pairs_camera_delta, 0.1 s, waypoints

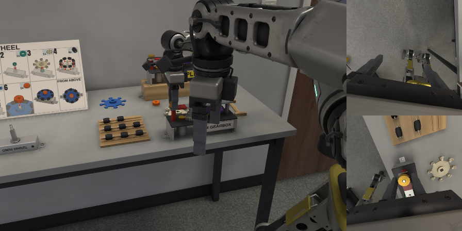R 0 -43 985, 0 89 46, -21 -45 87, 37. L 67 31 558, 0 89 46, 34 -43 83, 110. Base. Camera 542, 0 -89 -46

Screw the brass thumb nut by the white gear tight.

R: position x=+0 y=+0 z=+0 rotation rx=+0.0 ry=+0.2 rz=+0.1 grip=-1 | L: position x=+0 y=+0 z=+0 | base forward=+0 left=+0 turn_left=+0.0
